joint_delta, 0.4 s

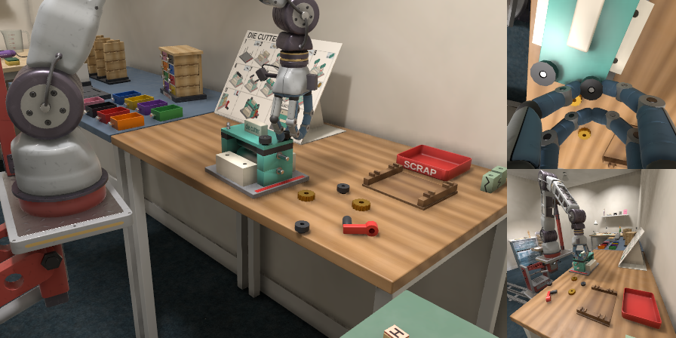R joints 12 22 115 0 43 -40, 764 -97 943, 0 0 -100, 88 47 0, 20, tips 18 -18 146, 18 18 146, -18 5 141, -18 -4 141. Torso joints 383. Base. Camera 182 -938 1279, 46 80 -38, 87 -50 0

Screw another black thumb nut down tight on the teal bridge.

R504490516501495825485t501531484i500458474m500472482r500528481 B500500500
